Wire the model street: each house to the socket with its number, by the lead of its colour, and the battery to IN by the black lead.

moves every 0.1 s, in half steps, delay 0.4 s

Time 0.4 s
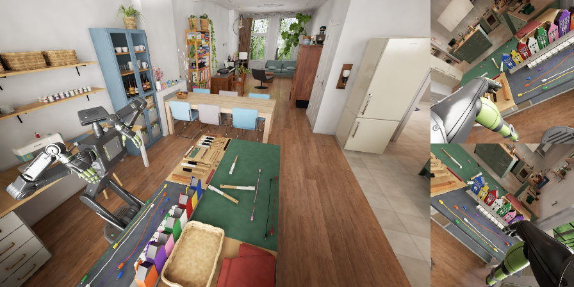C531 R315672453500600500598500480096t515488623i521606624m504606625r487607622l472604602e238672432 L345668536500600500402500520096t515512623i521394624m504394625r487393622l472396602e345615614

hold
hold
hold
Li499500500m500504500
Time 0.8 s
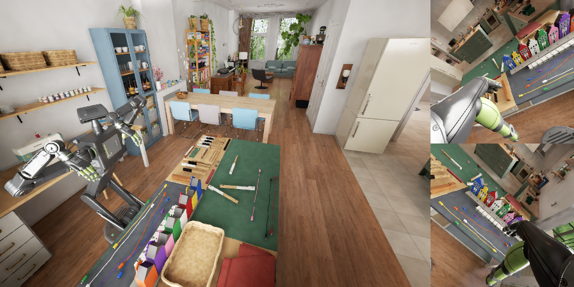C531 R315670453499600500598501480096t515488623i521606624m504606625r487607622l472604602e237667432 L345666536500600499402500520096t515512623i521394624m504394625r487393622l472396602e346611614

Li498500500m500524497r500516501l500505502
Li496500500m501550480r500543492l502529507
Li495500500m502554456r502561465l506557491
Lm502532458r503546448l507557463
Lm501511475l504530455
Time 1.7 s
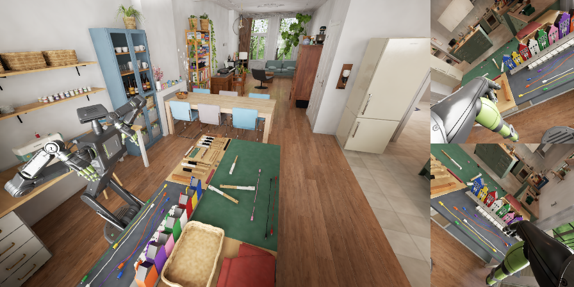C531 R315670453500600500598501480096t515488623i521606624m504606625r487607622l472604602e237667432 L345666536500600499402500520071t515512623i515396624m506455581r490460578l479461581e345611614

Ri497500500m500476497r500484501l500495502 Lr500500498
Ri496500500m501450480r500456492l502471507 Lr500500499l500500499
Ri495500500m502446456r502439465l506443491
Rm502468457r503454448l507443463
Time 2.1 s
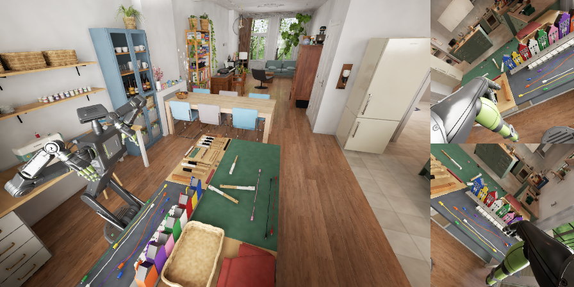C531 R315670453500600500598501480096t515488623i521606624m504606625r487607622l472604602e237667432 L345666536500600500402500520071t515512623i515396624m506456575r490460568l479461561e345611614

Rm501489475r502481459l504470455
Rl500494469
Rm500499495l500500490
Rm500500496r500501496l501500496
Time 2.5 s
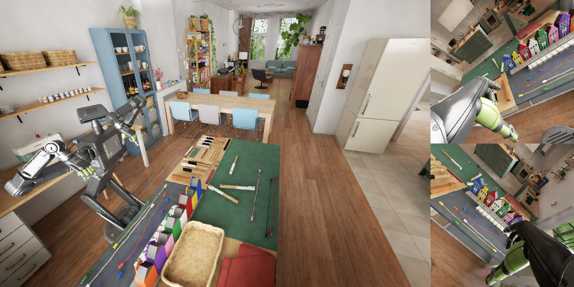C531 R315670453500600500598501480073t515488623i516605624m505548592r489548599l476556602e237667432 L345666536500600500402500520071t515512623i515396624m506456574r490460566l479461560e345611614

hold
Rr500500498
Rl500500499 L498500501497500502500
L496504498495500507500
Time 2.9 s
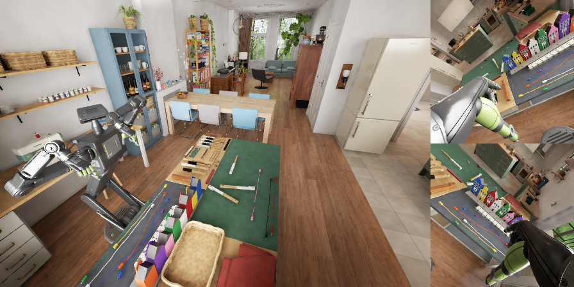C531 R315670453500600500598500480072t515488623i515605624m506544575r490540569l478538562e237667432 L345666536500600500402500520071t515512623i515396624m506456574r490460566l479461560e345611614

L492508493492500512500
L487512487486498518500
L482516484483498524500e515514506
L477516480480498529500e517516509
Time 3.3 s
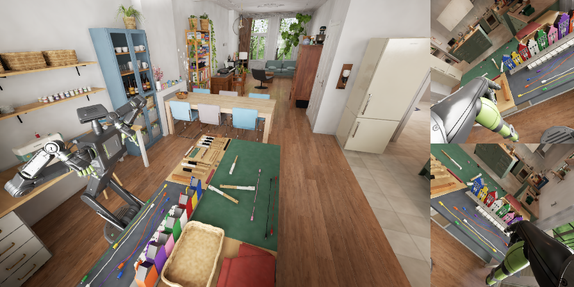C531 R315670453500600500598500480072t515488623i515605624m506544574r490540566l479539560e237667432 L344666535498600498402499520071t515512623i515396624m506456574r490460566l479461560e346611614

L471514477475496535500e523524510
L468512472472492542500e529532510
L465508469470490549500e531536511
L461502467468488553500e532540515
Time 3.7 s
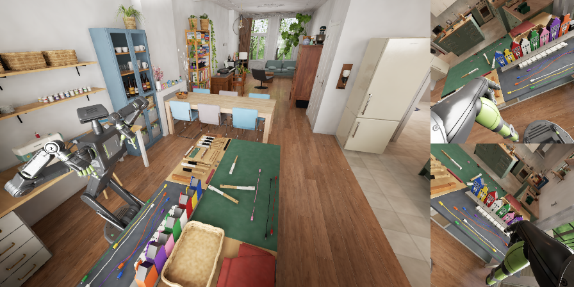C531 R315670453500600500598501480072t515488623i515605624m506544574r490540566l479539560e237667432 L341669531484598488403487520071t515512623i515396624m506456574r490460566l479461560e349614615

L460492468466484560500e534546517
L462482469465482566500e535552521
L468470469464478574500e533556522
L476460470464476580500e533562525
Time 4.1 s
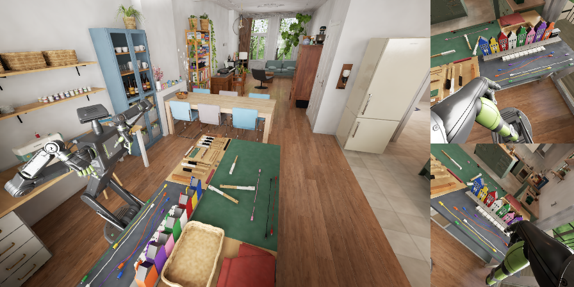C531 R315670453500600500598500480072t515488623i515605624m506544574r490540566l479539560e237667432 L332671524456583466410460520071t515512623i515396624m506456574r490460566l479461560e355620618

L489448473465472584500e530566525
L504440476467470590500e527568527
L525434483468468594500
L547432491469466599500
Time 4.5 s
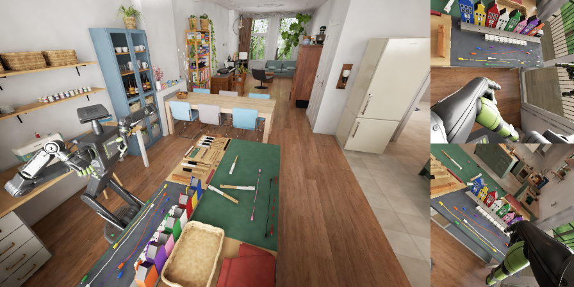C531 R315670453500600500598500480072t515488623i515605624m506544574r490540566l479539560e237667432 L324665515431540440437426524071t515512623i515396624m506456574r490460566l479461560e362631623

L566436499469466603500
L582444507469468603500
L590452513470470600500
L590460518470472595500
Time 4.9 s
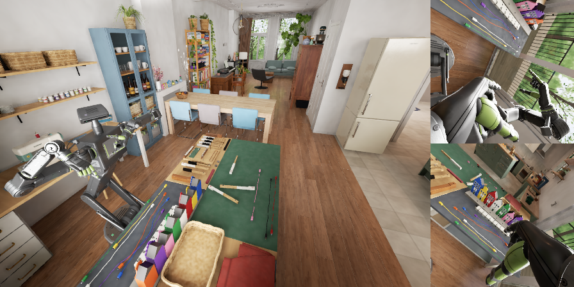C531 R315670453500600500598501480072t515488623i515605624m506544574r490540566l479539560e237667432 L328649509442476422488408537071t515512623i515396624m506456574r490460566l479461560e367645629

L586468521470474590500
L577476523470476585500e502530503
L570484527469480580500e502518496
L569494529468480576500e503518495
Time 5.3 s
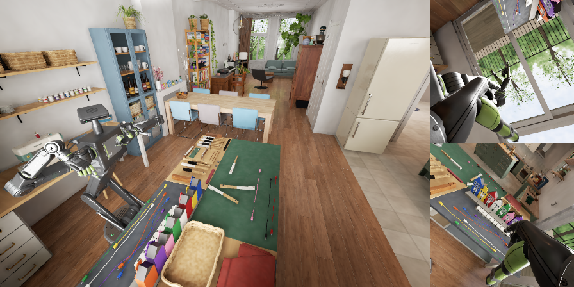C531 R316670453499600500598501480072t515488623i515605624m506544574r490540566l479539560e237667432 L348637511498433426541432561071t515512623i515396624m506456574r490460566l479461560e369660635

L570508534470478575500e504520492
L569520539471478574500e502520493
L566530545471476569500e504518492
L563542547471474566500e504514492
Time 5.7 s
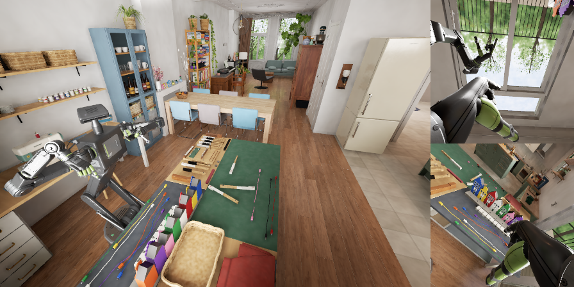C531 R315670453499600500598501480072t515488623i515605624m506544574r490540566l479539560e237667432 L367633517552434446557481580071t515512623i515396624m506456574r490460566l479461560e370667636

L558552551471472564500e503514495
L560564557474470561500e500518497
L570582569477464561500e497524505
L582608588481454563500e493530513
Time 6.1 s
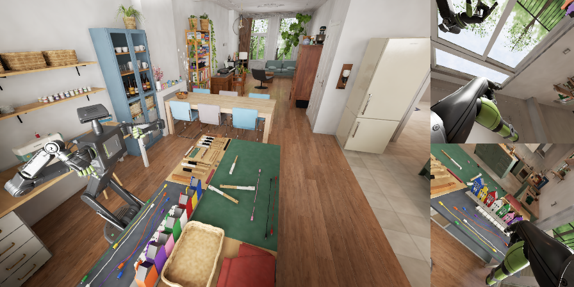C531 R316670453500600500598501480072t515488623i515605624m506544574r490540566l479539560e237667432 L383640527588462471541527587071t515512623i515396624m506456574r490460566l479461560e370671635

L592638613487442567500e488534530
L593668643491432569500e479540545
L578686670495426568500e469542555
L550688685501422563500e465540559
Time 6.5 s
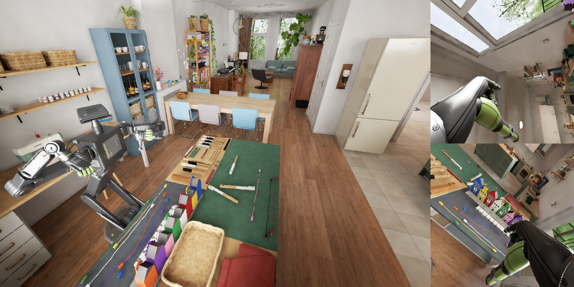C531 R315670453499600500598501480072t515488623i515605624m506544574r490540566l479539560e237667432 L398658541600504498500555584071t515512623i515396624m506456574r490460566l479461560e370676636

L518670687506424556500e463536553
L491644673510430548500e464526549
L472618655511438540500e467520542
L462592632509446531500e469514538
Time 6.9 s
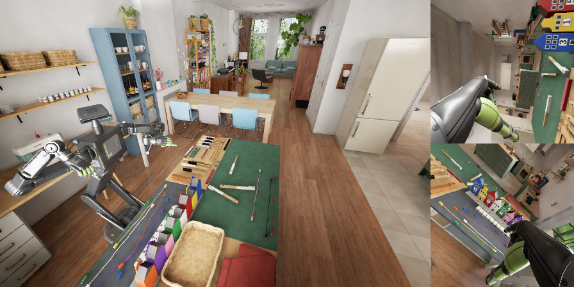C531 R316670453499600500598501480072t515488623i515605624m506544574r490540566l479539560e237667432 L414697575575551542436544563071t515512623i515396624m506456574r490460566l479461560e365684646

L460570611510456525500e472512532
L464548587511466520500e479508522
L470534562508474514500e486506514
L481518538505484506500e492502509
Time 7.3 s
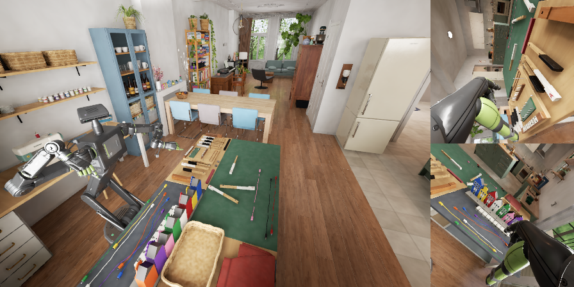C531 R316670453499600500598501480072t515488623i515605624m506544574r490540566l479539560e237667432 L408727612527565571404514523071t515512623i515396624m506456574r490460566l479461560e357690657

L491508517502492503500
hold
hold
hold
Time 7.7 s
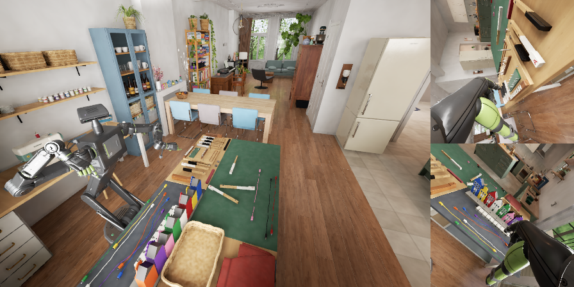C531 R315670453499600500598501480072t515488623i515605624m506544574r490540566l479539560e237667432 L400737629501562578400501500071t515512623i515396624m506456574r490460566l479461560e352692662

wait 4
L498498501
hold
L500498503
hold
hold
hold
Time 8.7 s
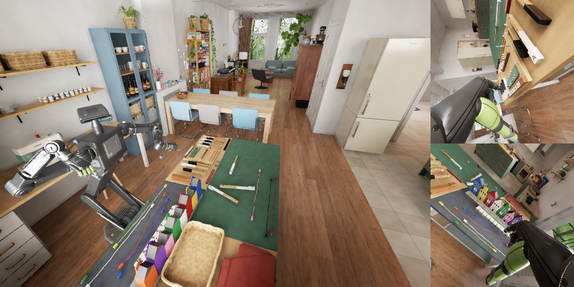C531 R315670453499600500598501480072t515488623i515605624m506544574r490540566l479539560e237667432 L399737630499561579400500498071t515512623i515396624m506456574r490460566l479461560e351692662

R501498502
R504498499
R512500496
R521502491500500503500
R531506488501502504500
R540508483501502504500e546500481
R549512482501502504500e557506478
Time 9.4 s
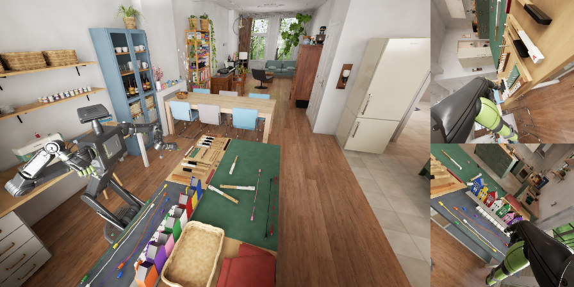C531 R316670453499600500598501480072t515488623i515605624m506544574r490540566l479539560e238667432 L399737630499561579400500498071t515512623i515396624m506456574r490460566l479461560e351692663

R558516483501502507500
R566524483499504508500
R574530484497504510500
R583536488496504511500
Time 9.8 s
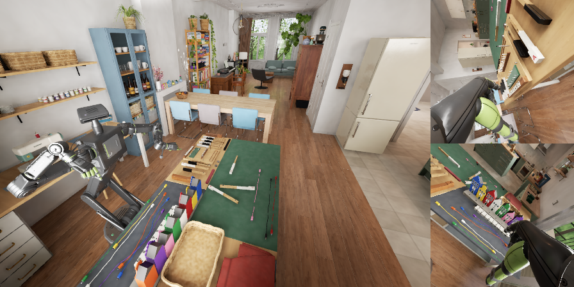C531 R322671450497600501598503480072t515488623i515605624m506544574r490540566l479539560e245667429 L399737630499561579400500498071t515512623i515396624m506456574r490460566l479461560e351692663

R587544495496504514500 L498498501
R591554499494506515500e600514497 Le500500500
R593562508490506516500e603516505
R592566516487504516500e608518514
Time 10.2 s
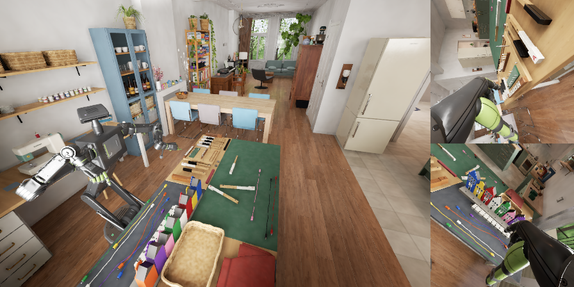C531 R336677446490600501597510477072t515488623i515605624m506544574r490540566l479539560e260668425 L399737630499561579400500498071t515512623i515396624m506456574r490460566l479461560e351692663

R591574525482504516500
R589578532480504516500
R585580543478502515500
R578580550476500514500
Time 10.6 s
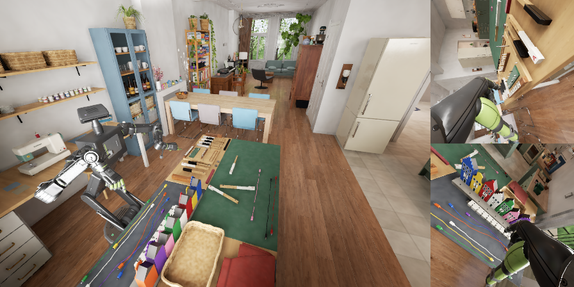C531 R356688445479598497594520473072t515488623i515605624m506544574r490540566l479539560e282672424 L399737630499561579400500498071t515512623i515396624m506456574r490460566l479461560e351692662

R572578558472500512500e598538560
R565574563469498509500e592540568
R557570569469496506500e583536572
R550562573468496502500e576530577
